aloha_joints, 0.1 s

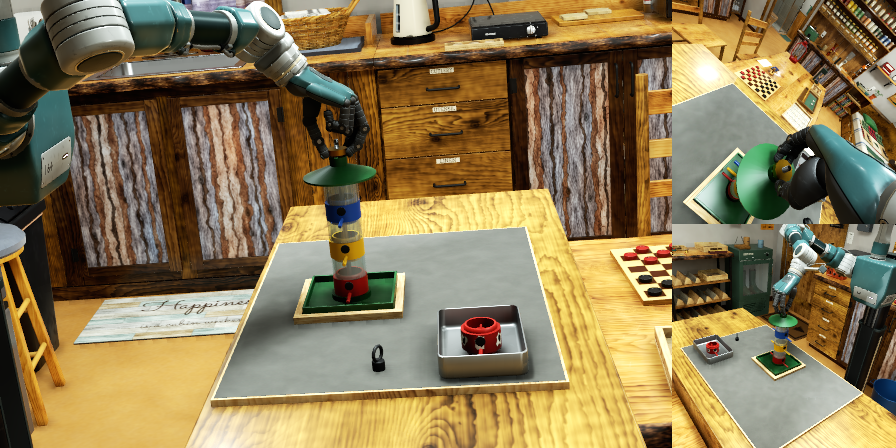R joints 121 31 -114 103 -100 60 -113, 580 -16 268, 0 1 -100, 99 17 0, 20, tips 9 29 123, 26 62 125, 6 67 125, -10 40 60, -21 40 55. Torso joints 729. Base. Camera 790 -1611 644, -13 95 -30, 99 11 -10
[2.117, 0.539, -1.986, 1.797, -1.738, 1.040, -1.968, 0.21, 0.009, 0.029, 0.123, 0.026, 0.062, 0.125, 0.006, 0.067, 0.125, -0.010, 0.040, 0.060, -0.021, 0.040, 0.055, 0.729, 0.000, 0.000, 0.000]

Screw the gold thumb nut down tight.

[2.137, 0.483, -2.004, 1.787, -1.763, 1.145, -1.759, 0.05, 0.022, 0.064, 0.108, 0.021, 0.046, 0.119, 0.005, 0.050, 0.118, -0.010, 0.041, 0.057, -0.021, 0.041, 0.053, 0.729, 0.000, 0.000, 0.000]
